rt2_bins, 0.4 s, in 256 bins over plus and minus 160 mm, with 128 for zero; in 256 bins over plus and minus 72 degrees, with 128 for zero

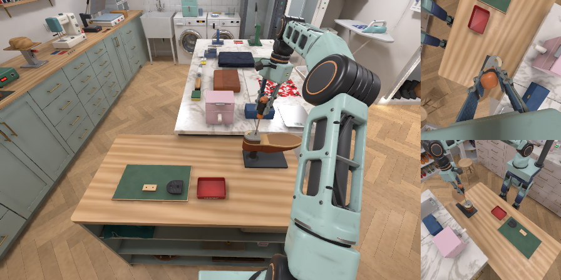R 642 -67 336, -9 13 -99, 78 63 1, 31. Base. Camera 1 137 765, 72 1 -69, 2 -100 0

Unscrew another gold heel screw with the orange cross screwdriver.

0 128 128 128 128 127 131 255 128 128 128
